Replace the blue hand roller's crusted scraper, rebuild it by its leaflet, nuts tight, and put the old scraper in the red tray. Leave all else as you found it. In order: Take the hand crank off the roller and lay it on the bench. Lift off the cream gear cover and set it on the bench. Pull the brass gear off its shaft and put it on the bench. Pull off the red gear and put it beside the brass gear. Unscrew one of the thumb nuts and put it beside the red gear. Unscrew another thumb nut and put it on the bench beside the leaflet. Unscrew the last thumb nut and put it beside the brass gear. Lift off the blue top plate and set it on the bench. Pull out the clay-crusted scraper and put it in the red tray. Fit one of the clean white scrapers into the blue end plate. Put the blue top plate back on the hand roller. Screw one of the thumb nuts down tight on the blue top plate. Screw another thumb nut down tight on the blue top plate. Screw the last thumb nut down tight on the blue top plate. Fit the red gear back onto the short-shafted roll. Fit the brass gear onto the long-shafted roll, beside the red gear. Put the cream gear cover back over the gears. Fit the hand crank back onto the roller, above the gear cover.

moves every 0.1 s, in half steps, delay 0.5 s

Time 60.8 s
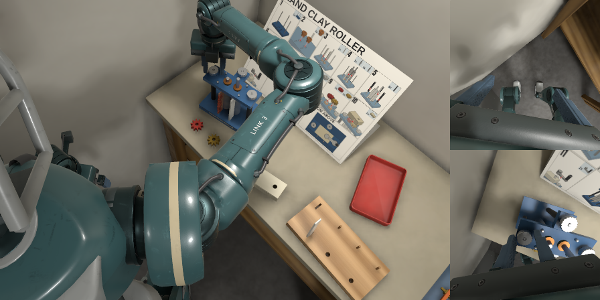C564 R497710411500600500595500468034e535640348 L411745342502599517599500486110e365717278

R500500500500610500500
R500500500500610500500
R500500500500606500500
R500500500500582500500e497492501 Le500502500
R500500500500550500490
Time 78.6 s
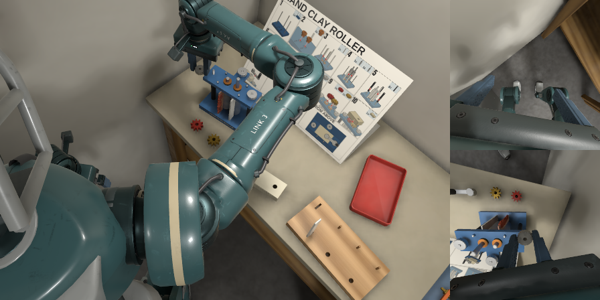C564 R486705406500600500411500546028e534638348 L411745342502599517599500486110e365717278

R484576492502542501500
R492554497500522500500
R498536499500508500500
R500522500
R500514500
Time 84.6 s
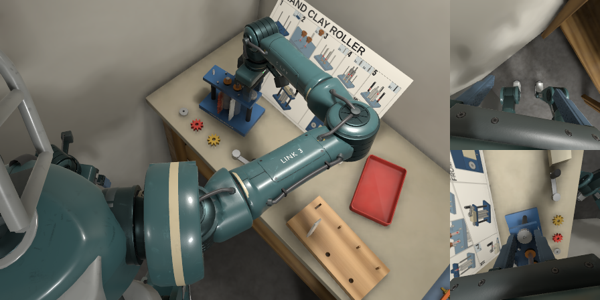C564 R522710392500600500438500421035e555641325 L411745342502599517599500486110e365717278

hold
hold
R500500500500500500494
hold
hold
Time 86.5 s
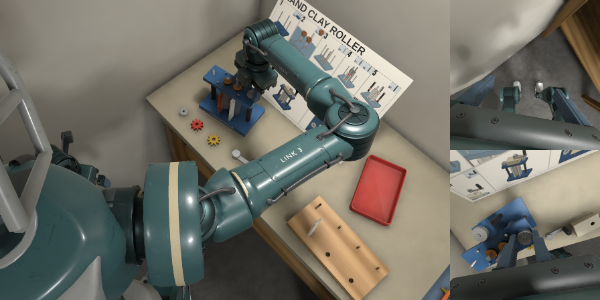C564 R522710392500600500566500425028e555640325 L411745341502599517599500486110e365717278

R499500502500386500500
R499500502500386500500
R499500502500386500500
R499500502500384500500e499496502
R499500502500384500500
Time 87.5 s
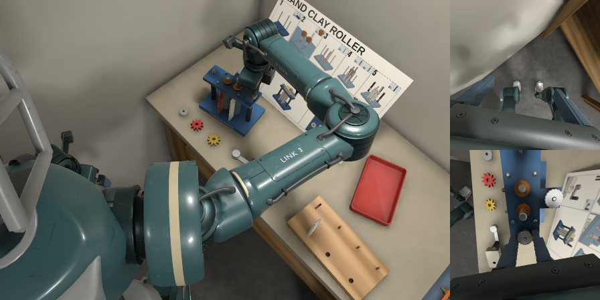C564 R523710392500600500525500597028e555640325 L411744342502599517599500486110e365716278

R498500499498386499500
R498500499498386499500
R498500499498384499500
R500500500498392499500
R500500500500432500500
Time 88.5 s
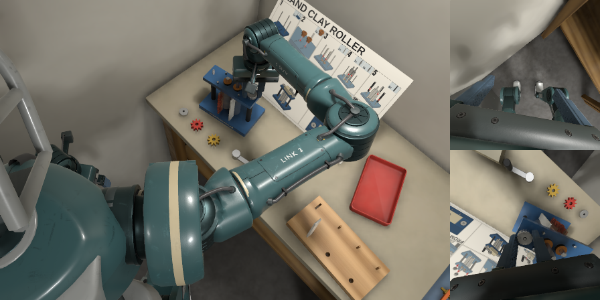C564 R522710392500600500400500491028e555641325 L411745342502599517599500486110e365717278

R500500500500576500500
R500500500500598500500
R500500500500608500500
R500500500500610500500
R500500500500610500500e499498502
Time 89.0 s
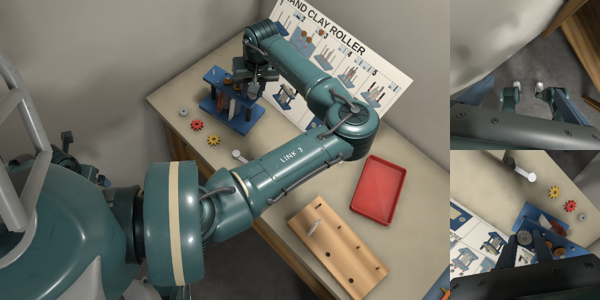C564 R522710392500600501400500497035e555640325 L411745341502599517599500486110e365717278

R500500500500610500500
R500500500500610500500
R501502498500610500500
R500500500502610501500e502496501
R500500500502610501500
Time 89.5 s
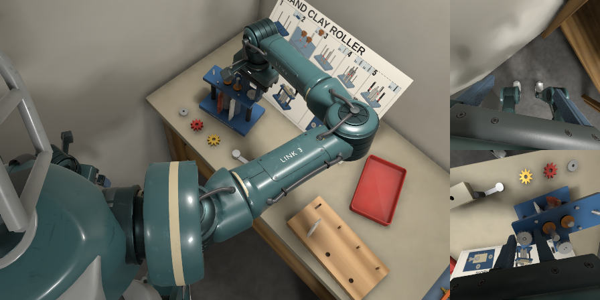C564 R522710392500600500435500576034e555641326 L411745342502599517599500486110e365717278

R500498500500612500500
R500500500500610500500
R500500500500610500500
R500500500500610500500
R500500500500610500500e500494500 Le500502500
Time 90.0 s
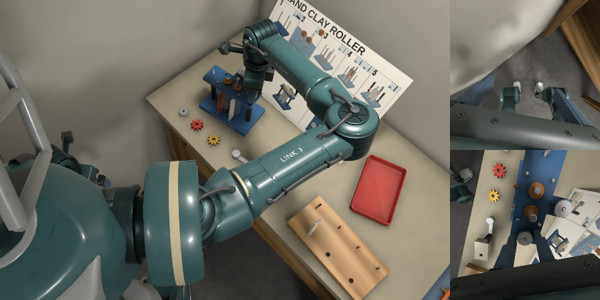C564 R522710392500600501538499593034e555640325 L411745341502599517599500486110e365717278

R500500500500610500500
R500500500500610500500
R500500500500610500500
R500500500500612500500
R500500500500610500500
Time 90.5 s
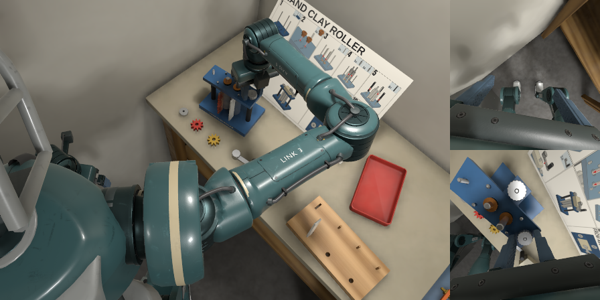C564 R522710392500600500596500528034e555641325 L411745342502599517599500486110e365717278

R500500500500610500500e500494500 Le500502500
R500500500500610500500
R500500500500610500500
R500500500500610500500
R500500500500610500500
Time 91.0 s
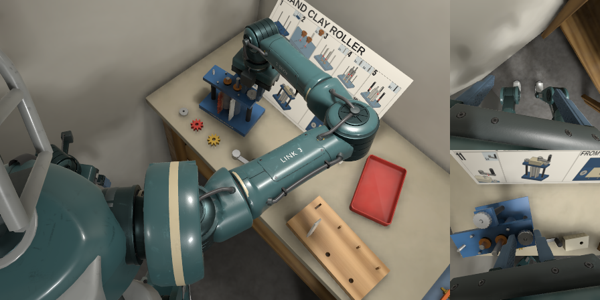C564 R522710392500600500576500435034e555641325 L411745342502599517599500486110e365717278

R500500500500606500500
R500500500500582500500
R500500500500550500490e499494502
R500500500500510500500
R500500500500474500500
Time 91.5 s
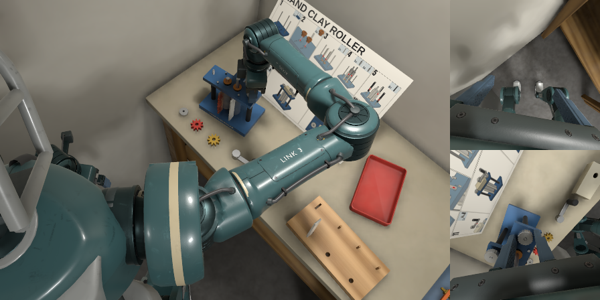C564 R522710392500600501487501401034e555640325 L411745342502599517599500486110e365717279

R500500500500432500500
R500500500500402500500
R500500500500388500494
R500500500500386500500
R500500500500384500500e499496502 Le500502500
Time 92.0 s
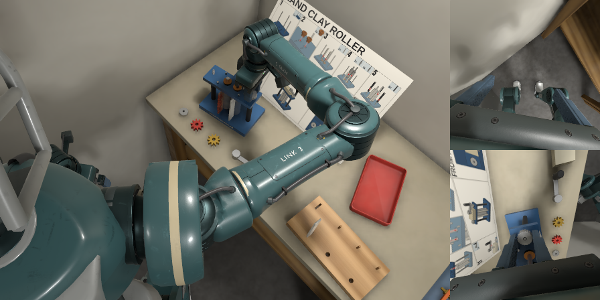C564 R522710392500600500448500415028e555640325 L411745342502599517599500486110e365716278

R500500500500384500500
R500500500500386500500
R499500502500386500500
R499500502500386500500
R499500502500386500500
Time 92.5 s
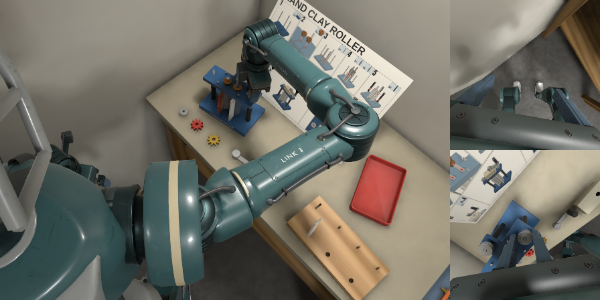C564 R522710392500600500530500405028e555641325 L411745341502599517599500486110e365716278

R499500502500384500500e499494502 Le500502500
R499500502500384500500
R499500502500386500500
R499500502500386500500
R499500502500384500500
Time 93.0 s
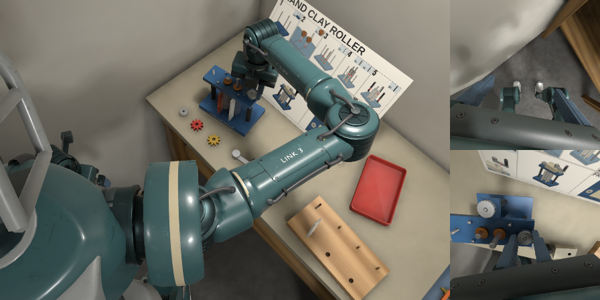C564 R522710392500600500599500487028e555641325 L411745341502599517599500486110e365716278

R499500502500384500500
R499500502502386501500e502496501
R499500502502386501500
R499500502500386500500
R499500502500384500500
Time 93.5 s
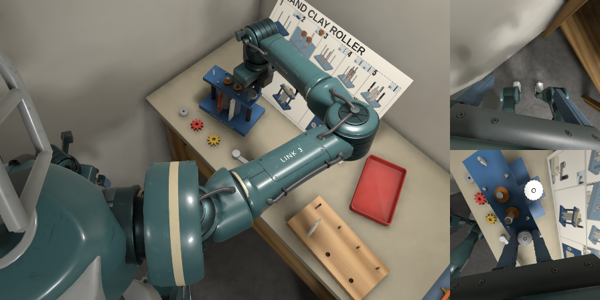C564 R522710392500600500562500579028e555641326 L411745341502599517599500486110e365717278

R499500502500384500500
R500500500500386500500e499496502 Le500502500
R500500500500386500500
R500500500500386500500
R500500500500384500500
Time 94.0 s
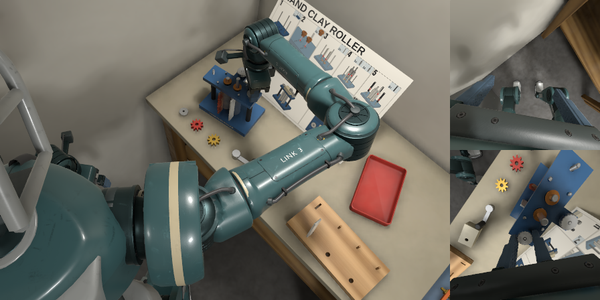C564 R522710392500600500464500593028e555640325 L411745341502599517599500486110e365717278

R500500500500392500500
R500500500500430500500
hold
hold
hold
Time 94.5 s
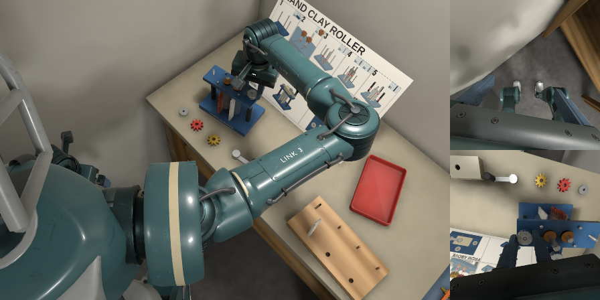C564 R522710392500600501401500517028e555640325 L411745342502599517599500486110e365717279

R500500500500522500515
R500500500500548500506
R500500500500576500500e499494502
R500500500500598500500
R500500500500608500500
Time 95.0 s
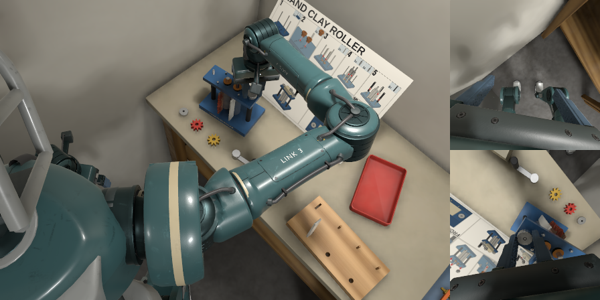C564 R522710392500600501401500486028e555641325 L411745342502599517599500486110e365717279

R500502500500610500500
R500500500500610500500
R500498500500610500500e499496502 Le500502500
R500500500500610500500
R499500502502610501500
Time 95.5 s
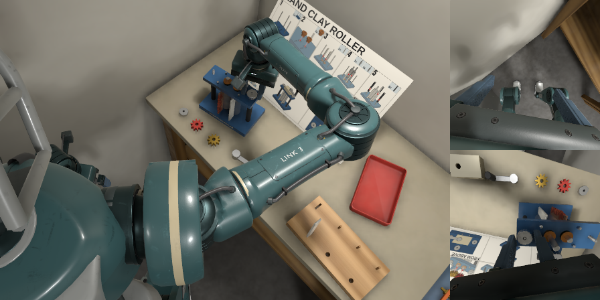C564 R522710392500600500415500553034e555640325 L411745342502599517599500486110e365716278

R500500500500610500500
R500500500500612500500
R500500500500612500500e500496500 Le500502500
R500500500500610500500
R500498500500610500500
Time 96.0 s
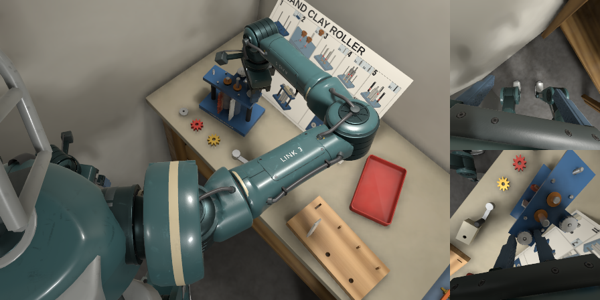C564 R522710392500600500498500600034e555640325 L411745341502599517599500486110e365716278

R500500500500610500500
R500500500500610500500
R500500500500610500500e502496501
R500500500501610498500
R500500500501610498500
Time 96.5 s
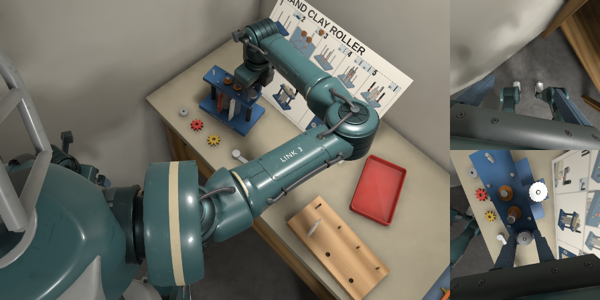C564 R522710392500600500583500556034e555640326 L411745342502599517599500486110e365717278

R498500499500610500500
R500500500500610500500
R500500500500612500500e502496501
R500500500500612500500
R500500500500610500500
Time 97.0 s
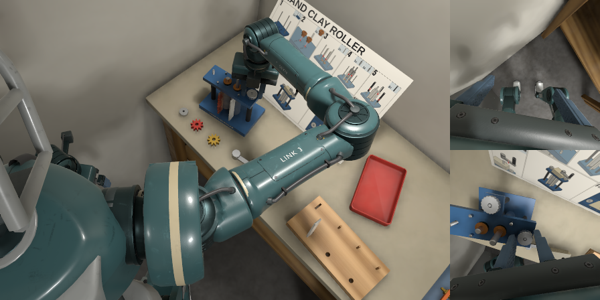C564 R522710392500600500595500470034e555640326 L411745342502599517599500486110e365717278

R500500500500610500500
R500500500500610500500
R500500500500606500500e502496501
R500502500500582500500
R500500500500550500490
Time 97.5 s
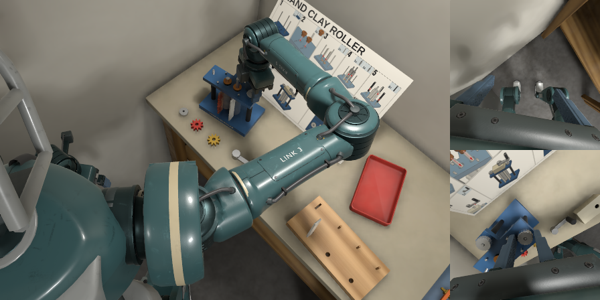C564 R522710392500600500526500404034e555640326 L411745342502599517599500486110e365717278

R500500500500510500500
R500500500500472500500
R500500500500432500500
R500500500500402500500
R500500500500388500494
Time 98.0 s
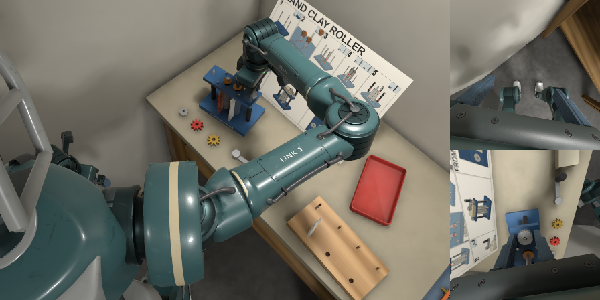C564 R522710392500600500444500417034e555640326 L411745342502599517599500486110e365717278

R502500501500386500500e500494500 Le500502500
R502500501500386500500
R502500501500386500500
R502500501500384500500
R501500503500386500500
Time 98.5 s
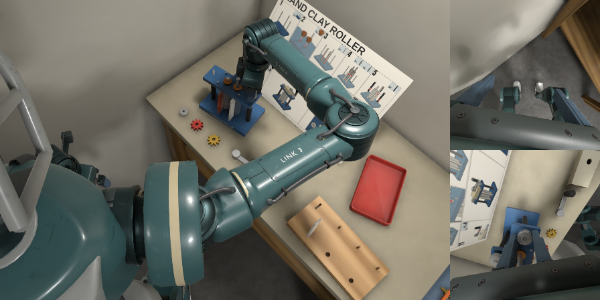C564 R522710392500600500500500400028e555641325 L411745342502599517599500486110e365717278

R501500503500386500500
R499500502500386500500e502496501
R499500502502386501500
R499500502502386501500
R499500502500384500500
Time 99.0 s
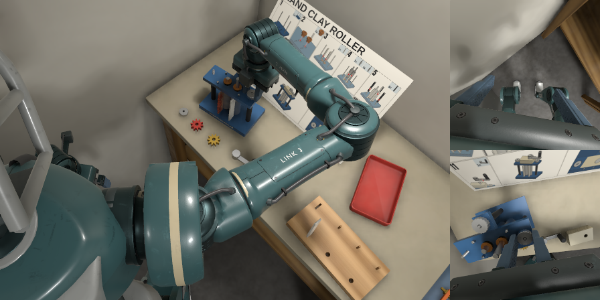C564 R522710392500600500580500441028e555640325 L411745341502599517599500486110e365717279

R499500502500384500500
R499500502500384500500e499496502
R499500502500386500500
R499500502500386500500
R499500502500384500500
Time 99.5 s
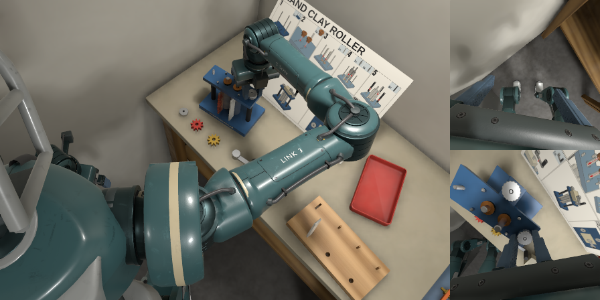C564 R522710392500600500588500547028e555641325 L411745342502599517599500486110e365717278

R499500502499384502500
R499500502499386502500e501496503
R497500501500386500500
R498500499500386500500
R498500499500384500500
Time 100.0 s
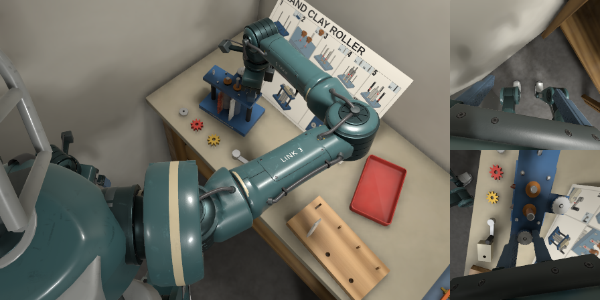C564 R523710392501600500504500600028e555640325 L411745341502599517599500486110e365716278

R500500500500384500500
R500500500500386500500e499496502 Le500502500
R500500500498394499500
R500500500498430499500
R500500500500472500500
